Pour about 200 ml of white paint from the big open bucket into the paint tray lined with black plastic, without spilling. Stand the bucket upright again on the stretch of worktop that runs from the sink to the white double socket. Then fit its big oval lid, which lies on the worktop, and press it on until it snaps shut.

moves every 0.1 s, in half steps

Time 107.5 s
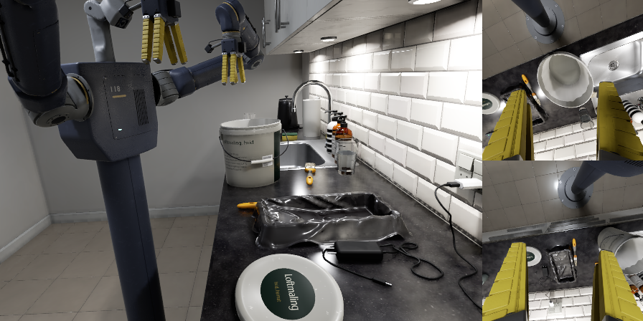C515 R451489455500600500526500597110e419452378 L492507539500600500526500597110e511478617

L500500500500500500460
R500500500500508500500 L500500500500492500460
R500500500500522500500 L500500500500482500460
R500500500500542500500 L500500500500466500500
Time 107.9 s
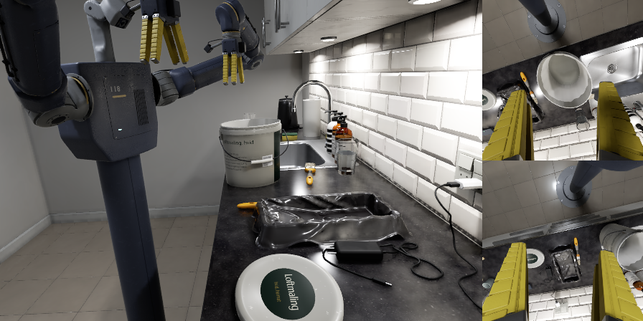C515 R451489455500600500533500594110e419452378 L492507539500600500520500598110e511478617

R500500500500564500500 L500500500500448500500
R500500500500584500500 L500500500500430500460
R500500500500600500500 L500500500500416500464
R500500500500608500500 L500500500500406500500
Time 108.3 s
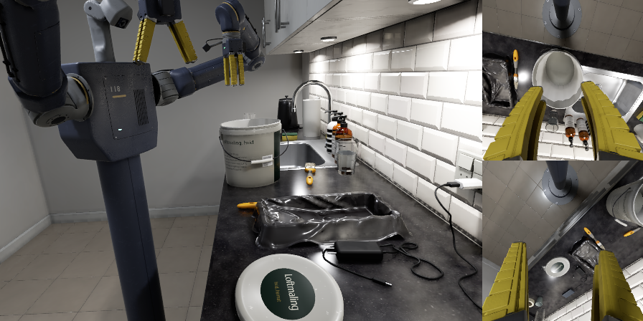C515 R451489455500600500586500552110e420453378 L492507539500600500463500593058e512480617

R500500500500610500500 L500500500500400500500
R500500500500610500500 L500500500500398500500e511520488
R500500500500610500500 L500500500500396500500
R500500500500610500500 L500500500500396500500
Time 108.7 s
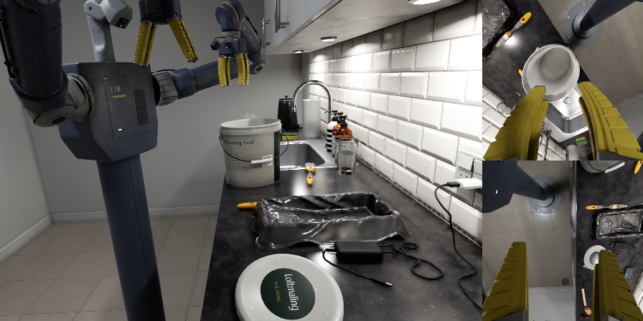C515 R451489455500600500596500473110e421454378 L492507539500600500409500542056e514484614

R500500500500612500500 L500500500500396500500
R500500500500610500500e511514498 L500502500500398500500
R500500500500606500500 L502500499500400500500
R500500500500606500500 L500500500500402500500e504508495
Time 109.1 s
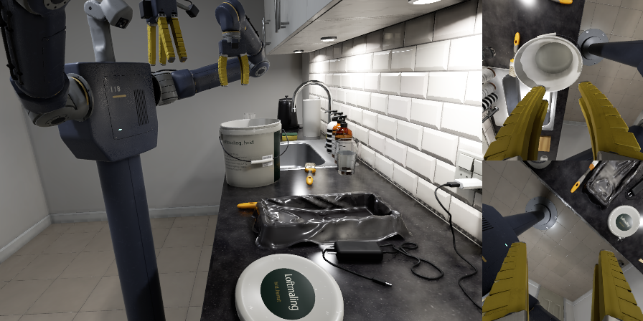C515 R451489455500600500547500412110e423456378 L492507539500600500405500468056e516487612

R500500500500608500500 L498500501500404500500e494490506
R500500500500600500500 L500500500500412500500e486478516
R500500500500584500500 L500500500500422500500e488478515
R501504490500566500500 L502504496500438500500e492486510
